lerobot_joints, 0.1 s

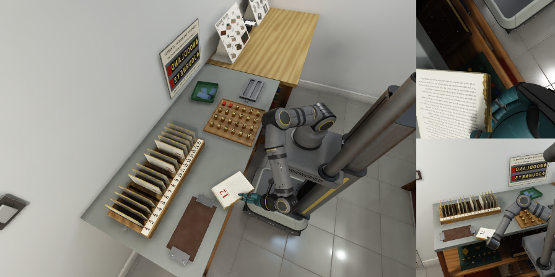R joints -39 66 60 100 79 -89 126, 265 407 20, 98 10 -17, -16 -16 -97, 10, tips 13 32 103, 18 55 104, 4 54 105. Torso joints 576. Base. Camera 237 741 887, 28 -52 -81, -91 -42 -4
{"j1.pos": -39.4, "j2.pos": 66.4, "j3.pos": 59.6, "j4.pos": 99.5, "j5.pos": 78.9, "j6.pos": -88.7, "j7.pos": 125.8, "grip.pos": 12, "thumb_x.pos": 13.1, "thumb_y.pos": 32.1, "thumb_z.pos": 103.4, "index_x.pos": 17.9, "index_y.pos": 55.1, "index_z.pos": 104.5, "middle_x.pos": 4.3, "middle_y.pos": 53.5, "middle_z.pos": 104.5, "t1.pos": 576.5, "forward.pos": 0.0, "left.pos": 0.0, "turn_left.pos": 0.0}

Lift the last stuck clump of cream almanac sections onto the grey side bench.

{"j1.pos": -39.8, "j2.pos": 67.0, "j3.pos": 59.0, "j4.pos": 99.3, "j5.pos": 78.4, "j6.pos": -88.3, "j7.pos": 126.2, "grip.pos": 0, "thumb_x.pos": 12.1, "thumb_y.pos": 50.0, "thumb_z.pos": 94.5, "index_x.pos": 17.5, "index_y.pos": 43.8, "index_z.pos": 100.6, "middle_x.pos": 3.7, "middle_y.pos": 46.6, "middle_z.pos": 101.9, "t1.pos": 576.5, "forward.pos": 0.1, "left.pos": 0.0, "turn_left.pos": 0.0}
